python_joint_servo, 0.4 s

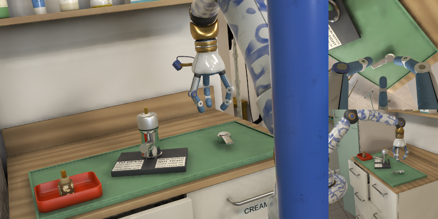R joints 11 35 -14 72 8 74 60, 570 -180 1004, 0 0 -100, 9 -100 0, 51, tips 0 -34 146, 29 17 147, -29 16 146. Torso joints 496. Base. Camera -303 412 1278, 86 -44 -25, -48 -87 -12
arm.servo_j([0.194, 0.611, -0.241, 1.260, 0.148, 1.288, 1.044])
arm.gripper.move(0.051)
arm.move_thumb(0.000, -0.034, 0.146)
arm.move_index(0.029, 0.017, 0.147)
arm.move_middle(-0.029, 0.016, 0.146)
torso.move(0.496)
base.move(0.000, 0.000, 0.000)

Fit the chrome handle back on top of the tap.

arm.servo_j([0.249, 0.686, -0.237, 1.318, 0.161, 1.152, 0.960])
arm.gripper.move(0.052)
arm.move_thumb(0.000, -0.034, 0.147)
arm.move_index(0.030, 0.017, 0.147)
arm.move_middle(-0.030, 0.017, 0.147)
